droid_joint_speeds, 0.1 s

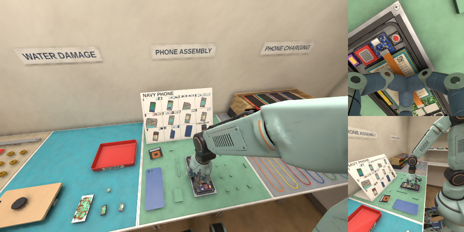R joints -9 -2 136 -3 35 -19, 285 47 14, 0 0 -100, 87 50 0, 0, tips 0 -6 132, 5 3 132, -6 3 132. Torso joints 169. Base. Camera 63 196 577, 76 -12 -64, -16 -99 0

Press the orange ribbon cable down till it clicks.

[0.01, 0.02, 0.01, 0.00, -0.03, -0.02, 0.75, 0.000, 0.000, 0.000, 0.000, 0.000, 0.000, 0.006, 0.001, -0.014, -0.001, 0.000, 0.000, 0.00]
